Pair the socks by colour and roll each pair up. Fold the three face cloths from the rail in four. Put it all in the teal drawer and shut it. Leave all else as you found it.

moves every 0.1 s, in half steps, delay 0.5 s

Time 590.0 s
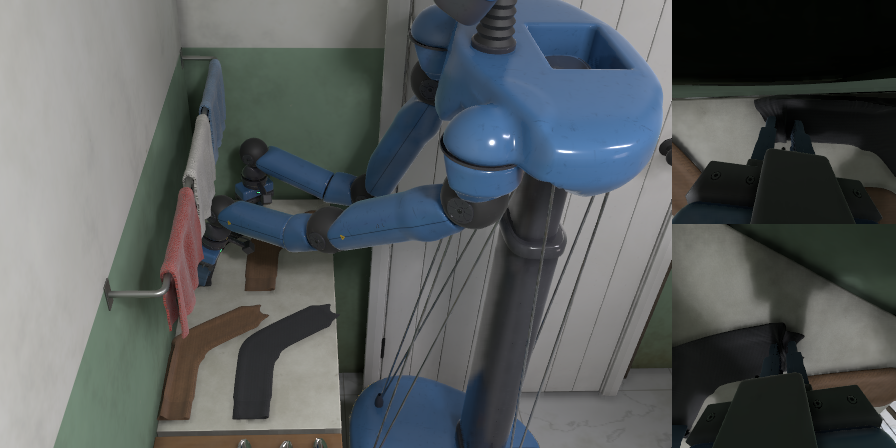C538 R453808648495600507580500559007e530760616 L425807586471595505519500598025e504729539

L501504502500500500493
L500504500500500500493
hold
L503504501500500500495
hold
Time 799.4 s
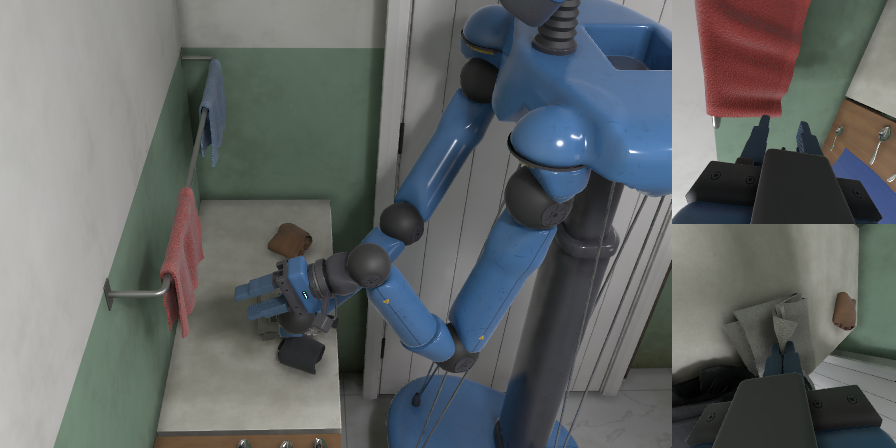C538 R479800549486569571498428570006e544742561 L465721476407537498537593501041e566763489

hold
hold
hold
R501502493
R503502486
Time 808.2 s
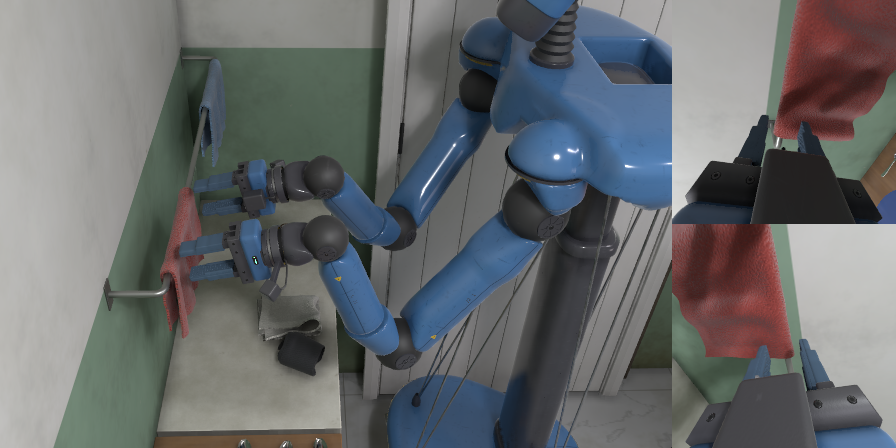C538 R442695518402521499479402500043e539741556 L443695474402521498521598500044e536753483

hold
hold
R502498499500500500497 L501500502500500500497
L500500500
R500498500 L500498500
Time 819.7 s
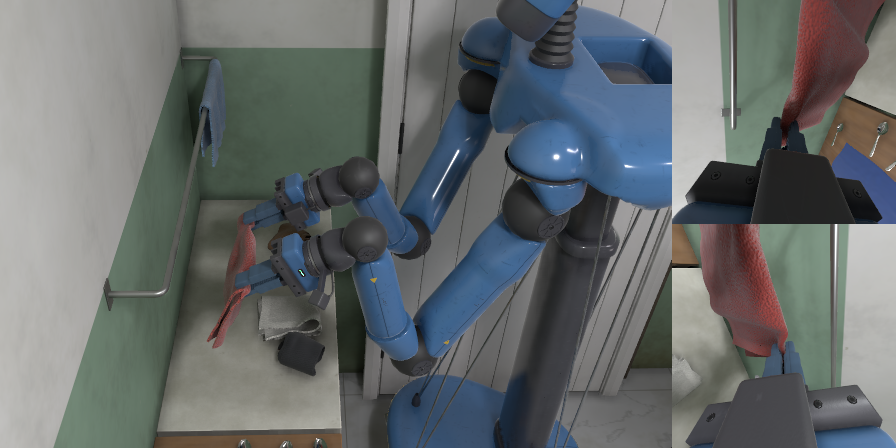C538 R464712521411545498455411499007e548749558 L465712477411545498545589501012e545760485

R462552513500500489500 L463552511501500491500
R458550513501500491500 L458552513501500491500
R454548510499500492500 L455550512501500491500
R453548511499500492500 L454548510500500494500
R454546510500500494500 L454546508500500494500
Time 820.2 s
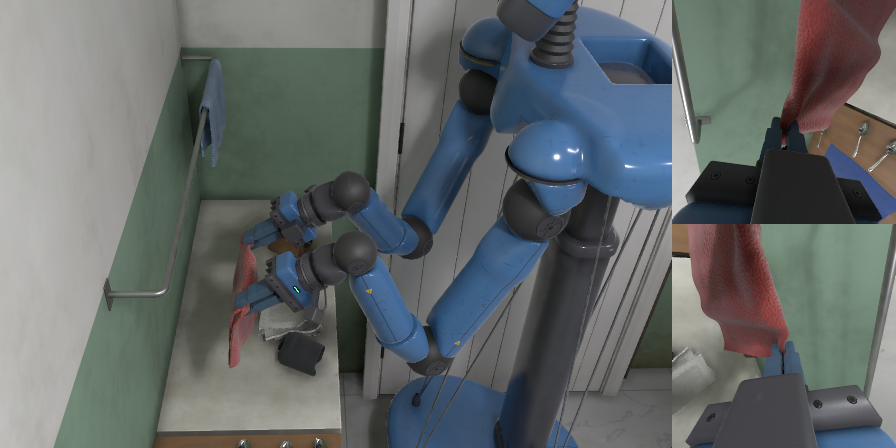C538 R462726524415552499448415499007e550754564 L463726480415552498552585501012e552764489

R458542509500498494500 L458542509500500494500
R476524504500498496500 L476524505
L494506500
R502498499 L502498499
hold
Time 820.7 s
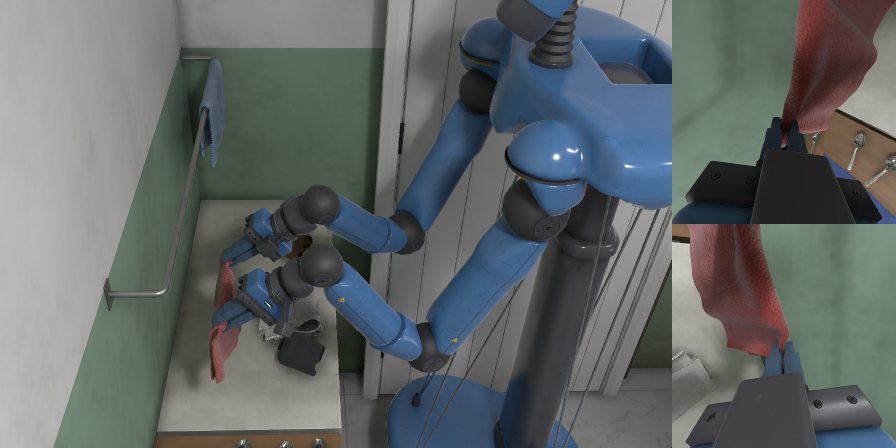C538 R450740527419559499441419499007e546754568 L451740483419559498559581501012e552764491

hold
hold
hold
hold
hold
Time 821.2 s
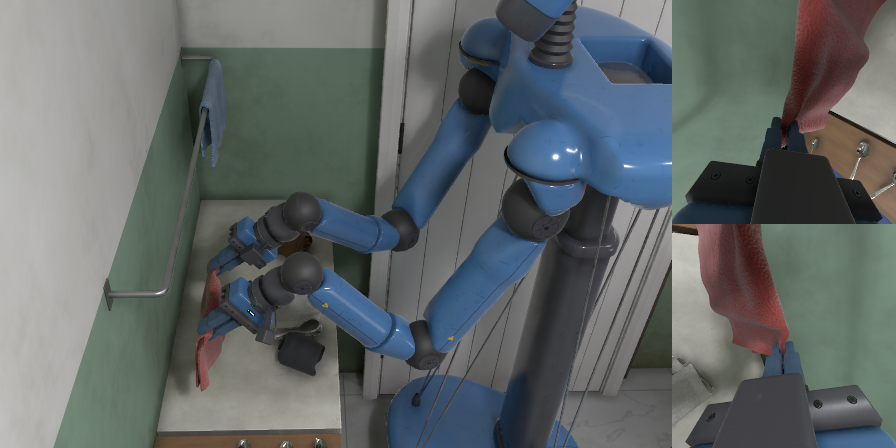C538 R444746528421562498438421499007e544753570 L445746484421561498561579501012e551763492

hold
hold
hold
hold
hold
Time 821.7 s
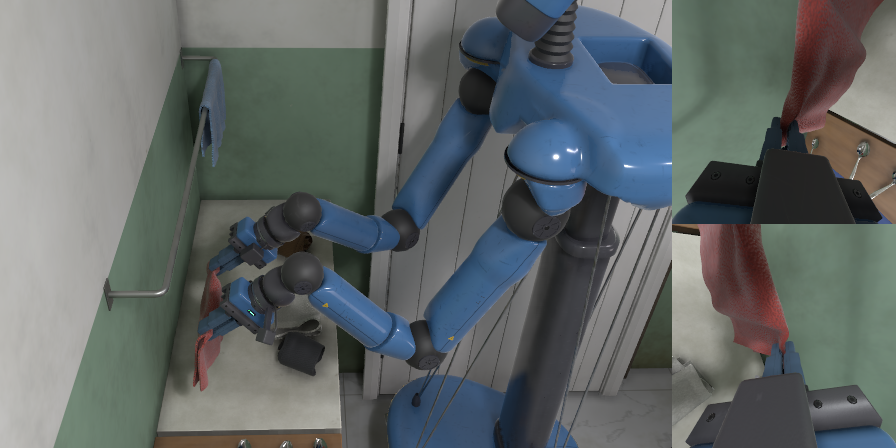C538 R444746528421562498438421499007e544753570 L445746484421561498561579501012e551763492

hold
R484510502 L483510501501500497500
R465522504500500496500 L463522500500500496500
R448532504500500494500 L449532502500500494500
R440536506500500494500 L442538502500500494500
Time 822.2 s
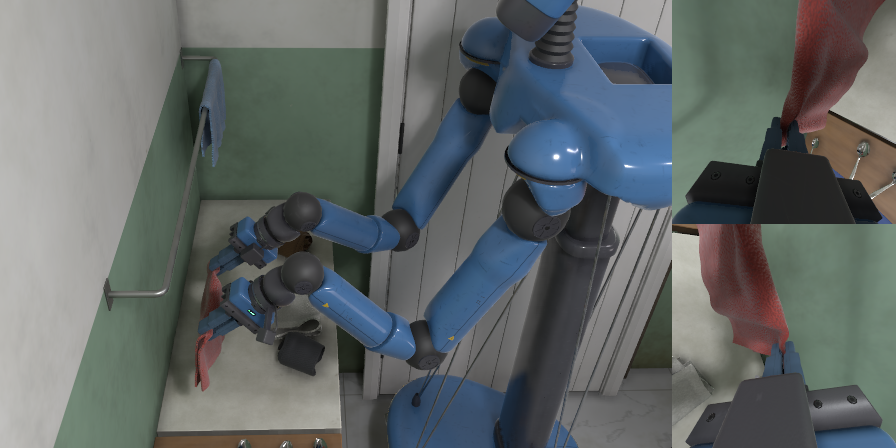C538 R444746528421562498438421499007e544753570 L445746484421561498561579501012e551763492

R440540507500500494500 L442540500501500493500
R446540505500500494500 L444540501500500496500
R456540503500500496500 L455538501500500496500
R467538503500500496500 L466538501500500496500
R477536503 L478536500500500496500
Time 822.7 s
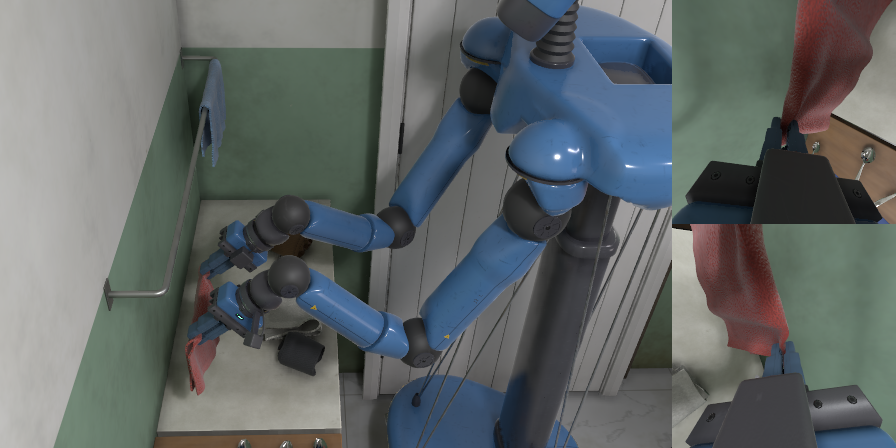C538 R437750529423564498436423499007e540751570 L438750484423564498564577501012e547761491

R486532502499500498500 L487534501
R492534501499500498500 L494532500499500498500
R497532499499500498500 L496532500
R504532498501500497500 L502530499499500498500
R509532501500500496500 L511532500
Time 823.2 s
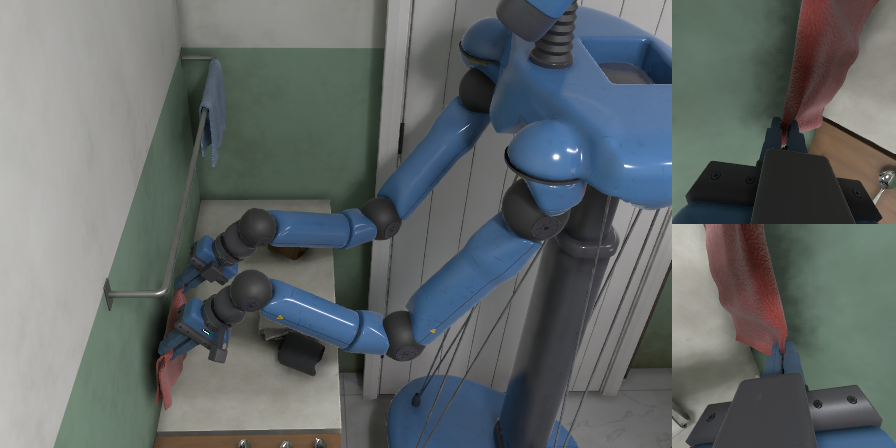C538 R424762530427568499432427499007e533745570 L424762484427568499568573501012e539756491

R518530501 L517530499501500497500
R522530502499500498505 L522530502
R526530500501500497500 L526530500500500496500
R529530501500500496500 L529532501
R529530501500500496500 L529532501500500496500
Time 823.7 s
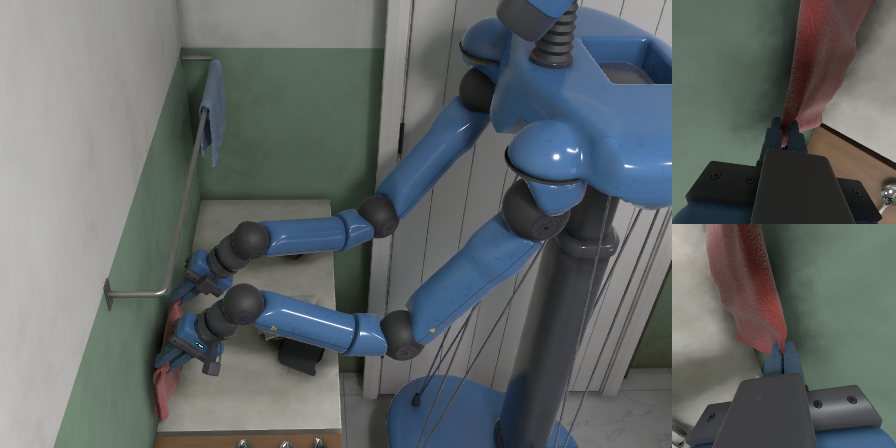C538 R422771530428569499431428499007e532744570 L422771484428570499570572501012e540757492

R530534500500500496500 L530534500500500496500
R532534500500500494500 L532532500500500496500
R537534500500500494500 L537534500500500494500
R538534502500500494500 L538534502500500494500
R538534502500500494500 L538532502500500494500
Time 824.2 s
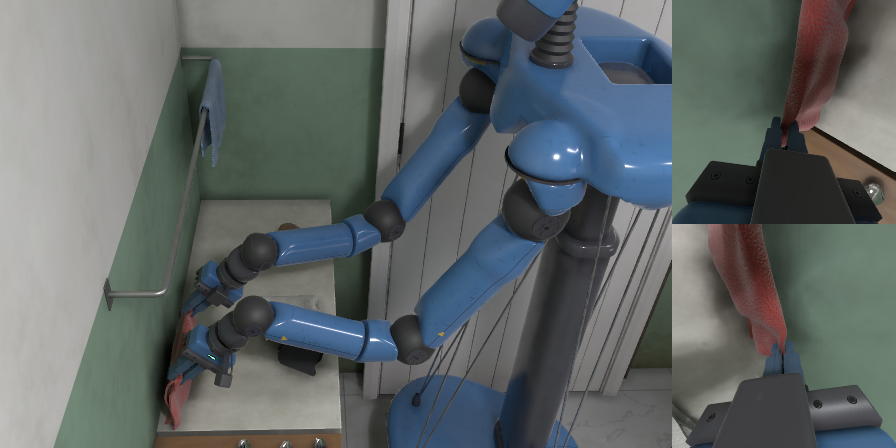C538 R428780530430572499428430499007e536749572 L428780484430572499572570501012e545761492

R535532501500500494500 L537532500500500494500
R532528500500500494500 L532528500500500494500
R532526500500500496500 L530526500500500496500
R530522500500500496500 L530524500500500496500
R529522501500500496500 L530522500500500496500
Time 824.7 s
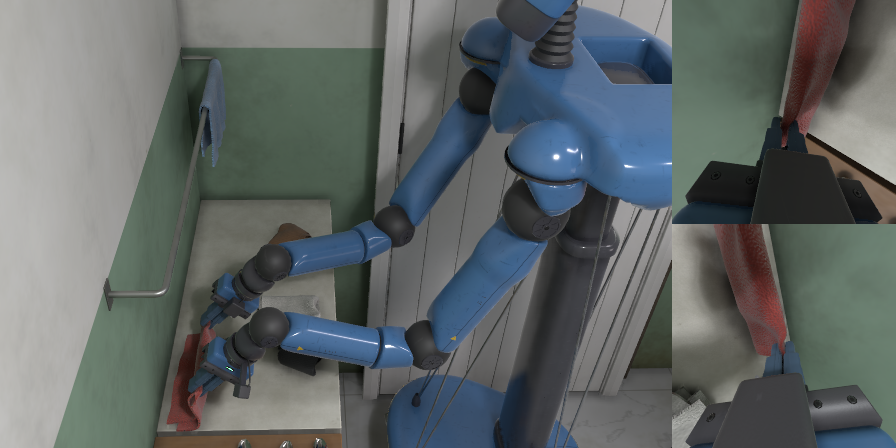C538 R437789530434575499425434499007e542754574 L437789484434575499575566501012e553765493

R529520501500500496500 L529520501500500496500
R529522501500500496505 L526520500500500496500
R526518500500500496500 L526520500500500496500
R524518501500500496500 L526518500500500496500
R522516502500500496500 L524516501
